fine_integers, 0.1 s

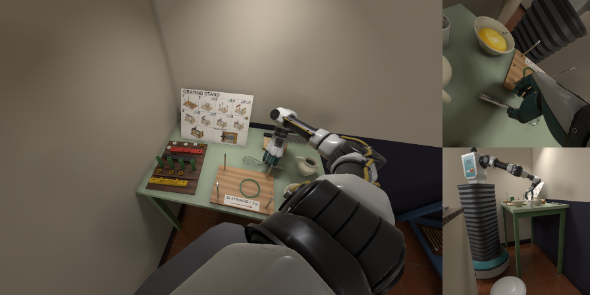R 264 -528 933, 9 0 -100, -55 83 -5, 34, tips 15 22 124, 21 71 126, 5 71 125, -13 71 122, -28 74 109. Base. Head -36 49. Camera 54 -53 1548, 53 -38 -75, -59 -81 0
26355,-52798,93286,-8790,29290,-376,3445,1515,2170,12439,2137,7089,12569,453,7142,12474,-1291,7148,12187,-2781,7443,10945,0,0,0,-6264,8512

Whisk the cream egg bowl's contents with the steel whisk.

25614,-53098,91913,-10366,28473,-994,3470,1533,2183,12441,2134,7108,12572,451,7125,12469,-1294,7143,12190,-2774,7428,10945,1,-5,6,-6263,8512
